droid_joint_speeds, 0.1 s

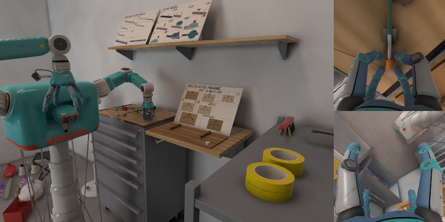R joints 116 56 -77 99 122 -98 -19, 394 -143 270, 0 0 -100, 0 100 0, 126, tips 0 -73 123, 72 0 123, 0 72 123, -72 0 123. L joints 101 129 -114 133 -91 82 101, 213 524 42, -9 11 -99, 19 98 9, 31, tips 0 23 123, 23 0 124, 0 -22 123, -22 0 123. Torso joints 481. Base. Camera 1139 -540 431, -57 79 -24, 81 58 0

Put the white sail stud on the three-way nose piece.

[0.00, 0.00, 0.00, 0.00, 0.00, 0.00, 0.00, 0.00, 0.000, 0.000, 0.000, 0.000, 0.000, 0.000, 0.000, 0.000, 0.000, 0.000, 0.000, 0.000, 0.06, 0.02, 0.22, 0.00, 0.17, 0.23, -0.01, 0.75, 0.000, 0.000, 0.000, 0.000, 0.000, 0.000, 0.000, 0.000, 0.000, 0.000, 0.000, 0.000, 0.000, 0.000, 0.000, 0.00]
